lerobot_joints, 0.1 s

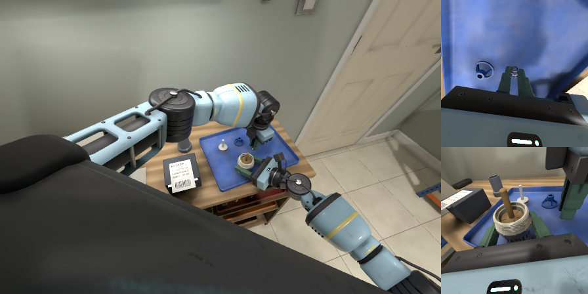R joints 55 19 -66 80 -68 22 -74, 496 87 48, 27 93 -25, 96 -27 0, 60. L joints 95 4 -100 44 -92 74 8, 601 72 39, -1 2 -100, -56 -83 -1, 15. Torso joints 473. Base. Head 23 52. Camera 138 29 586, 57 24 -78, 39 -92 0
{"right_j1.pos": 54.8, "right_j2.pos": 19.3, "right_j3.pos": -66.3, "right_j4.pos": 79.8, "right_j5.pos": -68.2, "right_j6.pos": 21.8, "right_j7.pos": -74.1, "right_grip.pos": 55, "left_j1.pos": 95.1, "left_j2.pos": 3.6, "left_j3.pos": -100.1, "left_j4.pos": 44.3, "left_j5.pos": -91.5, "left_j6.pos": 74.4, "left_j7.pos": 7.7, "left_grip.pos": 14, "t1.pos": 472.5, "forward.pos": 0.0, "left.pos": 0.0, "turn_left.pos": 0.0, "pan.pos": 22.9, "tilt.pos": 51.6}

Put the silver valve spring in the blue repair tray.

{"right_j1.pos": 54.8, "right_j2.pos": 19.3, "right_j3.pos": -66.3, "right_j4.pos": 79.8, "right_j5.pos": -68.1, "right_j6.pos": 21.8, "right_j7.pos": -74.2, "right_grip.pos": 45, "left_j1.pos": 94.2, "left_j2.pos": 3.2, "left_j3.pos": -100.3, "left_j4.pos": 43.5, "left_j5.pos": -91.9, "left_j6.pos": 73.5, "left_j7.pos": 7.4, "left_grip.pos": 11, "t1.pos": 472.6, "forward.pos": 0.0, "left.pos": -0.3, "turn_left.pos": 0.0, "pan.pos": 22.9, "tilt.pos": 51.5}
